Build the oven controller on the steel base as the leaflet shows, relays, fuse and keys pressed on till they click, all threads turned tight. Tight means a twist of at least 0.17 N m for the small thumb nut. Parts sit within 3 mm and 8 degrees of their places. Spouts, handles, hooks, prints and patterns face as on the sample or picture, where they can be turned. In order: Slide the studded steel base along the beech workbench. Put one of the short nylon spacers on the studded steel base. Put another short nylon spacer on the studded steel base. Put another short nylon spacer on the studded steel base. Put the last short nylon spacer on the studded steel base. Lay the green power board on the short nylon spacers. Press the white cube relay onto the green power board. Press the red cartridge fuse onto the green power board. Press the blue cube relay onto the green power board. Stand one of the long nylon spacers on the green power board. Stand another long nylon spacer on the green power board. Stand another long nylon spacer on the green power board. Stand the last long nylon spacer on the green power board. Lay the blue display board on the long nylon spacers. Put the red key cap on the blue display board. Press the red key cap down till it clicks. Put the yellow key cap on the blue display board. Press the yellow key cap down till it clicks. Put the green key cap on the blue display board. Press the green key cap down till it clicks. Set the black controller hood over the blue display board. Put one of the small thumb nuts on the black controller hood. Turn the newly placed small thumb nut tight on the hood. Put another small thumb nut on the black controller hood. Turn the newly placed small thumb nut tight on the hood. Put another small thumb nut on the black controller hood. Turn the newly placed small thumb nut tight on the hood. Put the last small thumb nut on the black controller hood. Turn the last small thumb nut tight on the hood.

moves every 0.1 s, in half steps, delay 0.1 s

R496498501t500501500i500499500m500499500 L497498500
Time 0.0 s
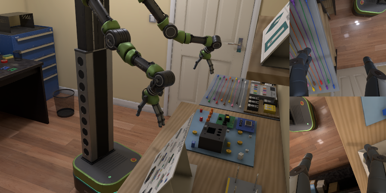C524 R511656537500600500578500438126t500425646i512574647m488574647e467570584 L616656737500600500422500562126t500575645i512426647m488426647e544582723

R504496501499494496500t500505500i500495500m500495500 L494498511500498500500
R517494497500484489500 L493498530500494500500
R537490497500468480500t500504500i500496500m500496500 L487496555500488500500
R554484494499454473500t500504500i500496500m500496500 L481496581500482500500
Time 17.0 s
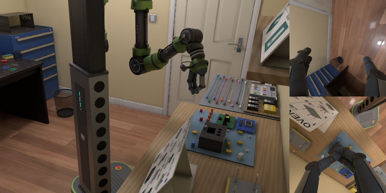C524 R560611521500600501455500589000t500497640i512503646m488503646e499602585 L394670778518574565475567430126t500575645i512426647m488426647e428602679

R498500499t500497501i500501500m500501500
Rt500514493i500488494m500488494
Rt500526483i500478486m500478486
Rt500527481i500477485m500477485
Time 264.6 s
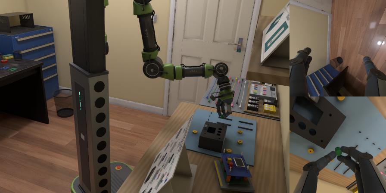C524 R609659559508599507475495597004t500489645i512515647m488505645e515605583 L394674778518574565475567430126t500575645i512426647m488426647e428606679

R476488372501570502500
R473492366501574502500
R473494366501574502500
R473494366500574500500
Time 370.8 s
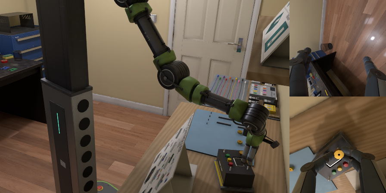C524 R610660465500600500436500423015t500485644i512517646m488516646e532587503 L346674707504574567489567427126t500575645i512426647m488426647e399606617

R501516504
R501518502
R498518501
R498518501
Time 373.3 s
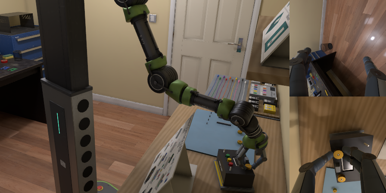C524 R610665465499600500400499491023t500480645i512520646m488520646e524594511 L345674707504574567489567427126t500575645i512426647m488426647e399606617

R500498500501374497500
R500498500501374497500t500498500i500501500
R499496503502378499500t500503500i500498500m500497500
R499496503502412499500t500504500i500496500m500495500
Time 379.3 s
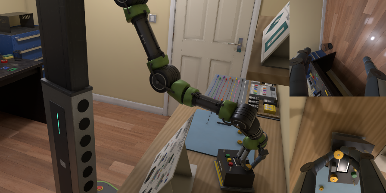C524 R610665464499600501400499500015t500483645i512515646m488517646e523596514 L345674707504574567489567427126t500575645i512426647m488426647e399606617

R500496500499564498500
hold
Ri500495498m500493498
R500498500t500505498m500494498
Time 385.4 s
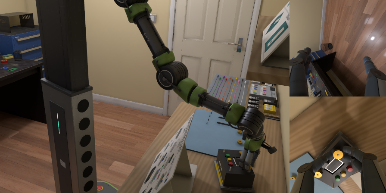C524 R610666465500600500441500420026t500478645i512521646m488521647e534584502 L345674707504574567489567427126t500575645i512426647m488426647e399606617

Ri500496500m500495500
Rt500504500i500496500m500496500
R498498501500504500500t500500501i500499500m500499500
R498498501500538500500t500503499i500498499m500496498
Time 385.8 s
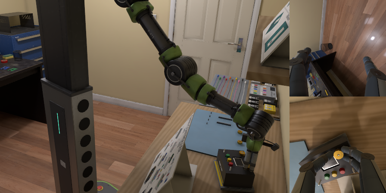C524 R610665465500600500457500409019t500481646i512517646m488517647e538580499 L346674707504574567489567427126t500575645i512426647m488426647e399606617

R498500501500580500500t500506497i500496498m500494497
R498500501500612500500
R498498501500624500500t500507498i500496499m500493498
R498496501500626500500t500507498m500492498
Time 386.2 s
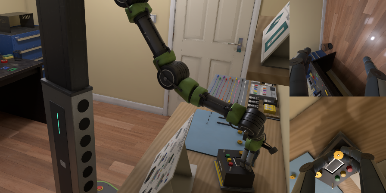C524 R610666465499600500416499445016t500483644i512515645m488517646e529590506 L346674707504574567489567427126t500575645i512426647m488426647e399606617

R498496501499626498500t500508497i500496499
R498498501499624498500
R500498500497620499500t500509497i500495499m500491497
R500496500497590499500
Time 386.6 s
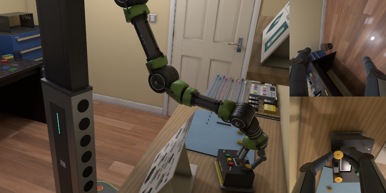C524 R610666464499600501401499516016t500483644i512515646m488517646e522596514 L346674707504574567489567427126t500575645i512426647m488426647e399606617

R500496500497550497500
hold
hold
hold
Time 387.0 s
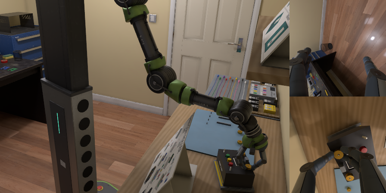C524 R610666464500600500407500537016t500483644i512515646m488517646e521597517 L345674707504574567489567427126t500575645i512426647m488426647e399606617

R500498500500498500500t500507497m500492497
R500498500500492500500t500503499i500498499m500497499
R499498503500458500500t500499500i500501500m500501500
R499498503500420500500t500498500i500502500m500502500
R499498503500390500500t500497500i500503500m500503500
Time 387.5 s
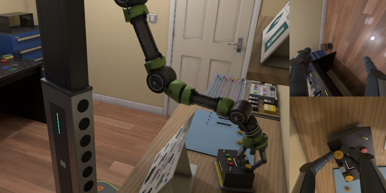C524 R610666465500600500403500525018t500481645i512516646m488518647e522596515 L345674707504574567489567427126t500575645i512426647m488426647e399606617

R500498500500378500500t500498500i500503500m500504500
R500498500499374498500
R500496500501374497500t500499500i500503500
R497498499502374499500t500499500
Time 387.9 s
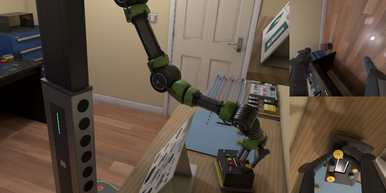C524 R610666465500600499411499455024t500479645i512519646m488521647e528590507 L345674707504574567489567427126t500575645i512426647m488426647e399606617

R497496499502380499500t500502501i500497500m500497500
R498496501502412499500t500503501m500495500
R499496503t500504500i500496500
Rt500504500i500496500m500495500
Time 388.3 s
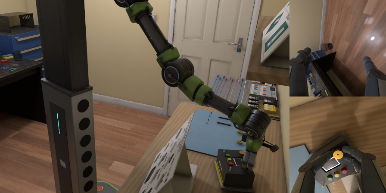C524 R610666465500600500456500410020t500481646i512518646m488518647e538580499 L346674707504574567489567427126t500575645i512426647m488426647e399606617

R499498503500504500500t500503499i500498500m500498499
R498498501500538500500t500506498i500497499m500495498
R500498500500580500500t500507497i500496498m500494497
R497498499500612500500t500507497i500495498m500493497
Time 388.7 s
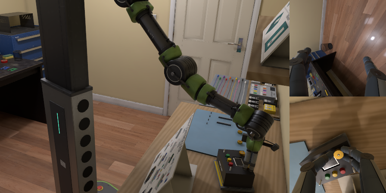C524 R610666465500600500448500415016t500483645i512516646m488518646e535584501 L346674707504574567489567427126t500575645i512426647m488426647e399606617

R499496498500624500500m500493498
R497496499497626499500
R499496498497626499500t500508498i500496499
R497496499499624498500t500507498
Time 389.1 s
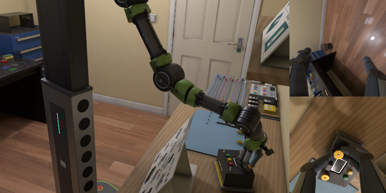C524 R610666465499600500404499471015t500484645i512515646m488517646e525594511 L346674707504574567489567427126t500575645i512426647m488426647e399606617

R499496498499618498500
R499496498499586498500t500503499i500498499m500498499
R498498501499544498500t500499500i500501500m500501500
R498498501499484498500t500498500i500502500m500502500
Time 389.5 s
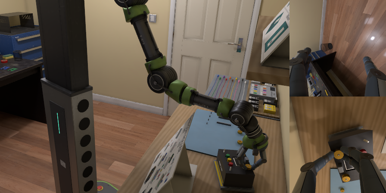C524 R610666464500600500405500533016t500484645i512515646m488518646e522597516 L346674707504574567489567427126t500575645i512426647m488426647e399606617

R497498503500432500500t500496500i500503500m500502500
R498498501500396500500i500503500m500503500
R498498501500380500500t500497500m500502500
R500498500502374499500
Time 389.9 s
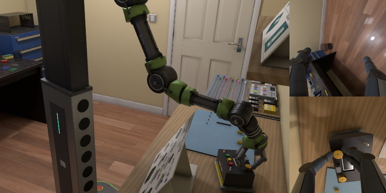C524 R610666465499600500400499495023t500480645i512519646m488520646e524594512 L345674707504574567489567427126t500575645i512426647m488426647e399606617

R501498502502374499500i500501500
R500498500501374497500t500499500i500502500m500501500
R498498501501376497500t500501500i500499500m500499500
R498496501501404497500t500504500i500496500m500495500
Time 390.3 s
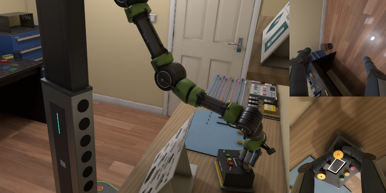C524 R610666465500600500431500428025t500478645i512520646m488521647e534585502 L345674707504574567489567427126t500575645i512426647m488426647e399606617

R499496503502446499500
Rt500504500i500496500m500495500
R499496503500498500500t500501500i500499500m500499500
R498496501498530501500t500504498i500498499m500496498
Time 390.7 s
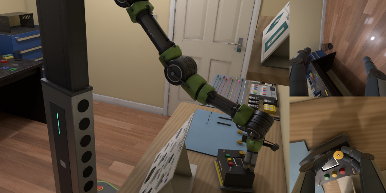C524 R610666465500600500458501409018t500482645i512516646m488518647e538580499 L346674707504574567489567427126t500575645i512426647m488426647e399606617

R498498501498572501500t500505498i500497499m500495498
R497500499500606500500t500506498i500496499m500494498
R497498499500622500500
R497498499500626500500t500506498i500496499m500494498
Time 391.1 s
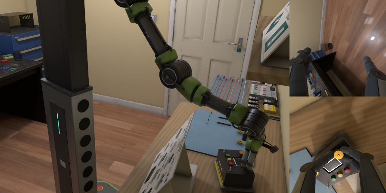C524 R610666465500600500424500434016t500483645i512515646m488517646e530589506 L346674707504574567489567427126t500575645i512426647m488426647e399606617

R500498500499626498500t500508497i500496498m500494498
R499498498499624498500i500495498m500494498
R497498499499622498500
R500498500499596498500t500503499i500498499m500497499
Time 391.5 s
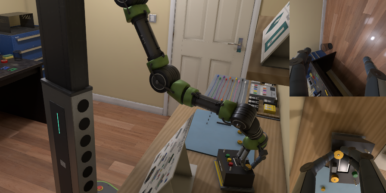C524 R610666464499600501400499503015t500483644i512515646m488516646e523596514 L346674707504574567489567427126t500575645i512426647m488426647e399606617

R498498501t500499500i500500501m500501500
R498498501497496499500t500498500i500502500m500502500
R498498501498440501500t500497500i500503500m500503500
R498500501498402501500t500497500i500503500m500503500
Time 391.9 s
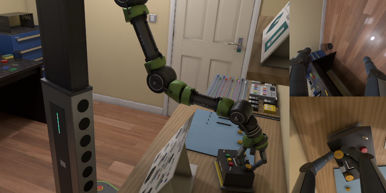C524 R610666464500600500404500529018t500482645i512516646m488518646e522596516 L345674707504574567489567427126t500575645i512426647m488426647e399606617

R500498500500382500500
R498498501500376500500i500503500m500502500
R500496500501372497500t500499500i500503500
R498498501501372497500t500498500m500501500
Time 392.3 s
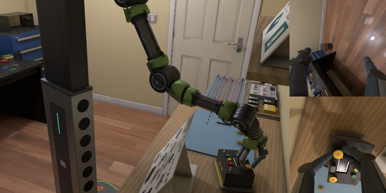C524 R610666465499600499407499462024t500479645i512519646m488521646e527591508 L345674707504574567489567427126t500575645i512426647m488426647e399606617

R500498500502374499500i500502500m500501500
R498496501502398499500t500503501i500496501m500496501
R498496501502438499500t500503501
Rt500504501m500495500
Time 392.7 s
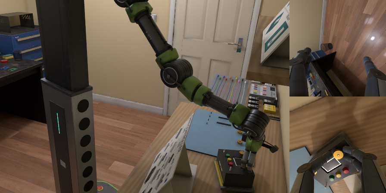C524 R610666465500600500453500412024t500479645i512520647m488520647e538581499 L346674707504574567489567427126t500575645i512426647m488426647e399606617

Rt500505500i500496499m500495499
R498496501500524500500t500504499i500496499
R500496500498564501500t500507497i500494498m500493498
R500498500498600501500t500509496i500493497m500492497
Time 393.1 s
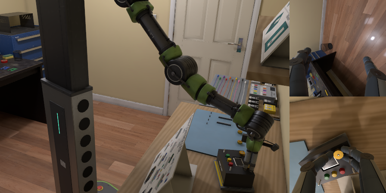C524 R610666465500600500452500412017t500482646i512516647m488517647e536583500 L346674707504574567489567427126t500575645i512426647m488426647e399606617

R500498500500620500500m500492497
R497496499499626498500t500509497i500493498m500491497
R497496499499626498500
R497496499499624498500t500510497i500493498m500491497
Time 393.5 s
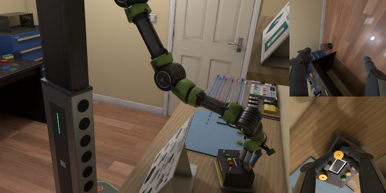C524 R610666465499600500407499464015t500483645i512515646m488516647e525593510 L346674707504574567489567427126t500575645i512426647m488426647e399606617

R499496498499622498500t500510496
R500496500499604498500
R500496500499566498500
hold
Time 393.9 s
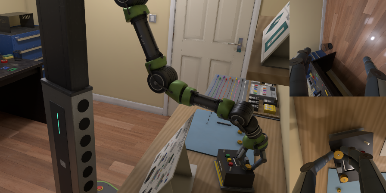C524 R610666464500600500405500530015t500483645i512515646m488516647e522597516 L346674707504574567489567427126t500575645i512426647m488426647e399606617

hold
R500496500
hold
Rt500505498i500496498m500495498
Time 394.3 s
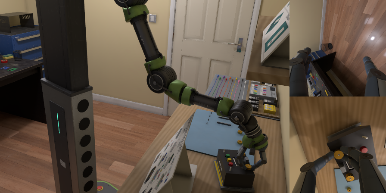C524 R610666464500600500407500537015t500484645i512515646m488516647e522597516 L345674707504574567489567427126t500575645i512426647m488426647e399606617

R498496501500498500500t500501500i500499500m500499500
R498496501500480500500t500499500i500501500m500501500
R497498503500442500500t500497500i500502500m500502500
R497498503500406500500t500496500i500503500m500503500
R498498501500384500500t500496500i500503500m500504500
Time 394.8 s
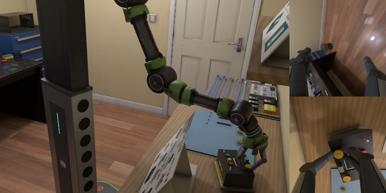C524 R610666465499600500401499511020t500480645i512518647m488518647e522596515 L345674707504574567489567427126t500575645i512426647m488426647e399606617

R500498500502376499500i500503500
R499498498501374497500i500503500m500503500
R498498501501374497500
R498498501501374497500
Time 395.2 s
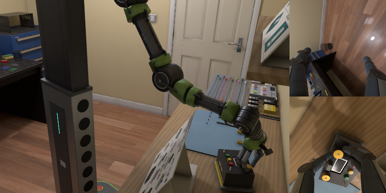C524 R610666465500600500420500440026t500478645i512521647m488522647e529589506 L345674707504574567489567427126t500575645i512426647m488426647e399606617

R499498503502390499500t500504501i500494500m500494500
R499496503502428499500i500494500
Rt500505500m500494499
R498498501500494500500i500498499
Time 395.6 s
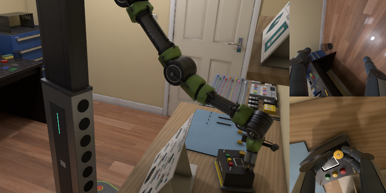C524 R610666465500600500458501409019t500481646i512517647m488517647e538580499 L346674707504574567489567427126t500575645i512426647m488426647e399606617

R498498501500516500500t500506498i500495498m500495498
R498498501498556501500t500509496i500492497m500492497
R497498499500594500500t500510496i500492497m500491497
R497496499500618500500t500510496i500492497m500491497
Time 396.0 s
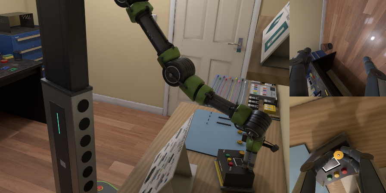C524 R610666465500600500436500423015t500483645i512515646m488516646e534585502 L346674707504574567489567427126t500575645i512426647m488426647e399606617

R497496499500626500500
R497496499500626500500
R497496499499626498500i500493498
R497496499497624499500
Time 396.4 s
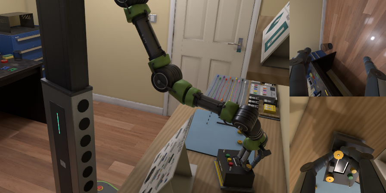C524 R610666464499600501401499487015t500483645i512515646m488516646e524594511 L346674707504574567489567427126t500575645i512426647m488426647e399606617

R500496500497610499500t500507498i500495499m500495499
R500496500497572499500t500502500i500499500m500499500
R498496501497522499500t500499500i500501500m500501500
R498498501499462498500t500498500i500502500m500502500
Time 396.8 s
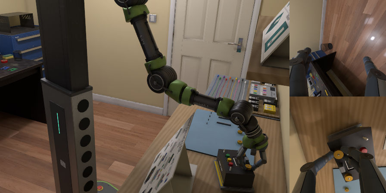C524 R610666464500600500406500535017t500482646i512516647m488517647e522597516 L346674707504574567489567427126t500575645i512426647m488426647e399606617

R498498501500418500500t500497499i500503499m500503499
R498498501500390500500t500497499i500503499m500504499
R500498500499382498500t500497500m500503500
R500498500499378498500i500503500m500503500
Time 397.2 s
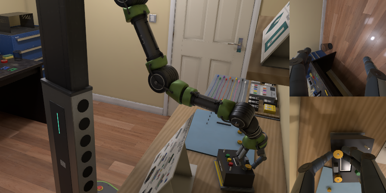C524 R610666465499600500402499480024t500479645i512519646m488520646e524594511 L345674707504574567489567427126t500575645i512426647m488426647e399606617

R500498500501378497500
R498498501502378499500
R498498501502388499500t500504500i500496500m500496500
R498496501500424500500
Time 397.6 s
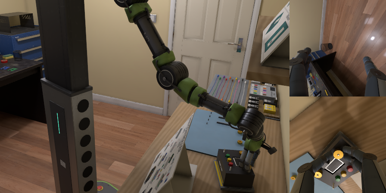C524 R610666465500600500439500420025t500478645i512520646m488521646e534585502 L345674707504574567489567427126t500575645i512426647m488426647e399606617

R498496501500462500500t500504500
R497496503500490500500t500504500i500496500m500496500
R498496501500508500500t500501500i500501500m500499500
R498498501500546500500t500504498i500497499m500497499
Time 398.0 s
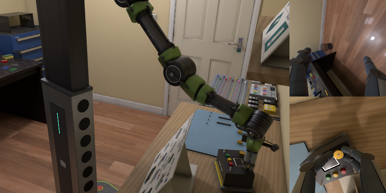C524 R610666465500600500453500412019t500482646i512517646m488518647e537581500 L346674707504574567489567427126t500575645i512426647m488426647e399606617

R499498498500584500500t500507497i500494498m500494498
R497498499500612500500t500508497
R497498499499620498500m500493497
R498498501499622498500t500508497m500493497
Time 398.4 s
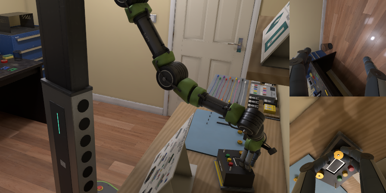C524 R610666465499600500413499451016t500483645i512515646m488517646e528590507 L346674707504574567489567427126t500575645i512426647m488426647e399606617

R498498501499622498500t500509497i500495499m500492497
R497496499499622498500
R499496498499612498500t500506498i500497499m500494499
R500496500497576499500t500502500i500499500m500498500
